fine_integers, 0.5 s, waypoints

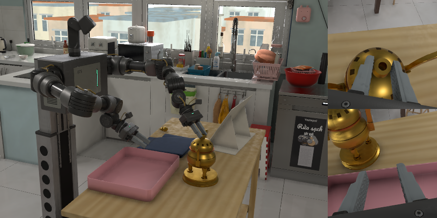R 567 -126 192, 86 17 -49, 21 -98 2, 44. L 786 27 231, 71 -19 -68, -26 -97 0, 27. Base. Camera 1401 -1527 842, -45 85 -28, 88 47 2
56699,-12597,19181,-26208,-2907,-15421,4384,78612,2734,23070,27634,-3608,12129,2659,0,0,0

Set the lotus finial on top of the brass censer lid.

56703,-12539,19222,-26307,-2816,-15380,4384,78599,2792,23317,27630,-3567,12119,4559,4,0,-5
